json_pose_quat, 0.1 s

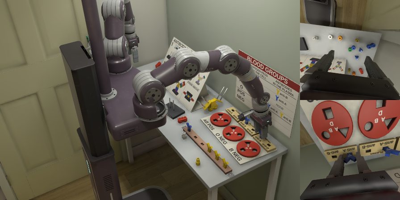R 566 -246 54, 14 -1 -99, 3 100 0, 38. L 238 500 199, 0 0 -100, 0 100 0, 94. Base. Camera -316 -1201 1164, 28 76 -58, 91 -40 -8
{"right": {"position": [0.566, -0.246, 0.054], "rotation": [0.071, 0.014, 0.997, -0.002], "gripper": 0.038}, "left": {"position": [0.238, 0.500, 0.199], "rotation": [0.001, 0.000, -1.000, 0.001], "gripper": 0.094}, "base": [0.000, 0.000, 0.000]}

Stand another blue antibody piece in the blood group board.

{"right": {"position": [0.566, -0.246, 0.053], "rotation": [0.069, 0.015, 0.997, -0.002], "gripper": 0.048}, "left": {"position": [0.239, 0.499, 0.199], "rotation": [0.000, 0.000, -1.000, 0.001]}}
